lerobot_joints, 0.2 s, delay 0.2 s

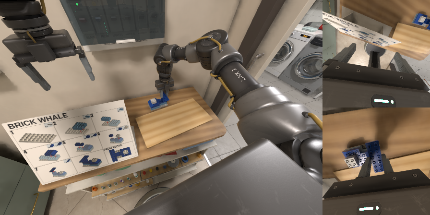R joints 100 21 -124 63 -66 22 -46, 648 -289 81, 0 0 -100, -1 -100 0, 31. L joints 156 -1 -146 96 -27 61 -172, 497 101 402, 0 0 -100, 0 -100 0, 110. Torso joints 744. Head -24 48. Camera 122 -32 599, 61 -27 -74, -41 -91 0
{"right_j1.pos": 100.0, "right_j2.pos": 20.6, "right_j3.pos": -124.1, "right_j4.pos": 62.7, "right_j5.pos": -66.4, "right_j6.pos": 22.0, "right_j7.pos": -45.5, "right_grip.pos": 28, "left_j1.pos": 155.6, "left_j2.pos": -0.5, "left_j3.pos": -146.4, "left_j4.pos": 95.7, "left_j5.pos": -26.9, "left_j6.pos": 60.6, "left_j7.pos": -172.5, "left_grip.pos": 100, "t1.pos": 744.1, "pan.pos": -24.0, "tilt.pos": 47.8}

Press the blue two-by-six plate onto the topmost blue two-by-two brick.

{"right_j1.pos": 98.9, "right_j2.pos": 20.2, "right_j3.pos": -124.4, "right_j4.pos": 61.5, "right_j5.pos": -65.7, "right_j6.pos": 22.0, "right_j7.pos": -46.0, "right_grip.pos": 18, "left_j1.pos": 155.3, "left_j2.pos": -0.7, "left_j3.pos": -146.5, "left_j4.pos": 95.3, "left_j5.pos": -26.9, "left_j6.pos": 60.8, "left_j7.pos": -172.6, "left_grip.pos": 100, "t1.pos": 744.0, "pan.pos": -23.9, "tilt.pos": 47.8}
